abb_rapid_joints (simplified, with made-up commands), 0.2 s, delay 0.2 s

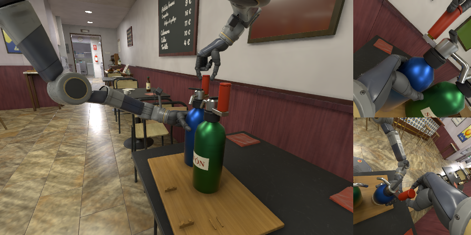R joints 4 84 -75 23 111 -90 -91, 611 -40 353, 0 0 -100, -31 95 0, 15, tips 14 25 124, 15 68 125, 6 43 74, -10 41 66, -21 39 59. L joints -13 30 19 33 85 -60 -34, 560 -55 174, -18 -96 -21, -98 18 0, 87, tips 15 8 123, 21 -94 125, 4 -94 127, -13 -94 123, -28 -93 108. Torso joints 715. Base. Camera 33 -382 409, 73 61 -32, 65 -76 2
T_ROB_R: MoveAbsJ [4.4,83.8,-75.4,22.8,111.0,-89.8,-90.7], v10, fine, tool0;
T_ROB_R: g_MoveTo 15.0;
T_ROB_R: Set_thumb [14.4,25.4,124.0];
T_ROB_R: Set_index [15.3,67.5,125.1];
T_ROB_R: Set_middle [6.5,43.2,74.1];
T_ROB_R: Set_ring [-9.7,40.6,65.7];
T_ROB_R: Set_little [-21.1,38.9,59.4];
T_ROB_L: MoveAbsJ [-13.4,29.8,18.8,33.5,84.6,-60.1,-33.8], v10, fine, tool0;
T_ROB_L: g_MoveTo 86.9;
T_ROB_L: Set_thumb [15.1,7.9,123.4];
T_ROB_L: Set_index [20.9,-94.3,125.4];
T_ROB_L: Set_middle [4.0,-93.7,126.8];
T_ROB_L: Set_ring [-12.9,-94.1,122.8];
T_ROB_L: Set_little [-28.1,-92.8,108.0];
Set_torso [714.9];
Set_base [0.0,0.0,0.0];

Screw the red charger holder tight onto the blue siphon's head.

T_ROB_R: MoveAbsJ [9.8,82.6,-76.6,32.8,110.9,-82.9,-79.5], v200, fine, tool0;
T_ROB_R: g_MoveTo 0.0;
T_ROB_R: Set_thumb [16.6,43.3,120.1];
T_ROB_R: Set_index [17.5,49.7,120.3];
T_ROB_R: Set_middle [6.5,43.2,71.1];
T_ROB_R: Set_ring [-9.8,40.6,62.7];
T_ROB_R: Set_little [-20.2,38.9,56.0];
T_ROB_L: MoveAbsJ [-13.4,29.9,18.8,33.3,84.6,-60.1,-33.9], v10, fine, tool0;
T_ROB_L: g_MoveTo 71.4;
T_ROB_L: Set_thumb [11.7,-40.2,123.4];
T_ROB_L: Set_index [20.7,-77.5,126.5];
T_ROB_L: Set_middle [4.7,-70.3,123.0];
T_ROB_L: Set_ring [-12.5,-85.9,123.0];
T_ROB_L: Set_little [-26.5,-86.2,110.1];
Set_torso [716.0];
